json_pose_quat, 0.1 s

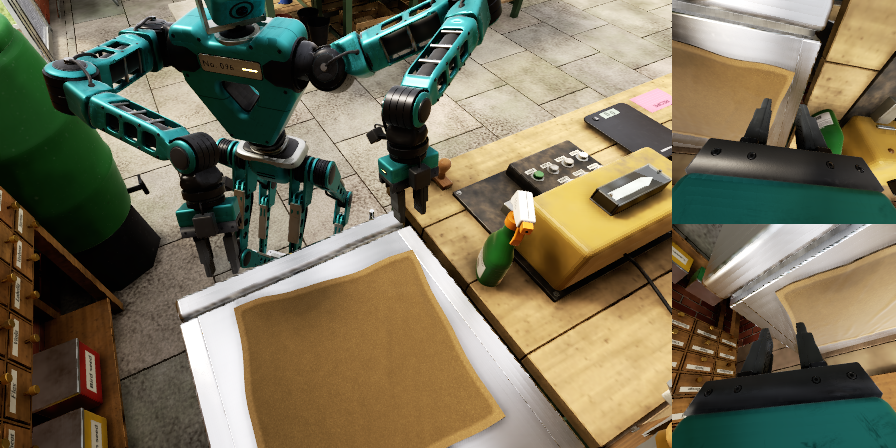R 504 166 114, 44 24 -86, -44 90 3, 35. L 290 464 137, 15 18 -97, -70 72 2, 36. Camera 777 494 697, -58 -22 -79, -32 95 -3
{"right": {"position": [0.504, 0.166, 0.114], "rotation": [0.251, -0.212, 0.942, 0.072], "gripper": 0.035}, "left": {"position": [0.290, 0.464, 0.137], "rotation": [0.106, -0.372, 0.921, 0.056], "gripper": 0.036}}

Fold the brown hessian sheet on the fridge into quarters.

{"right": {"position": [0.521, 0.177, 0.083], "rotation": [0.292, -0.244, 0.921, 0.085]}, "left": {"position": [0.291, 0.480, 0.092], "rotation": [0.120, -0.423, 0.896, 0.066]}}
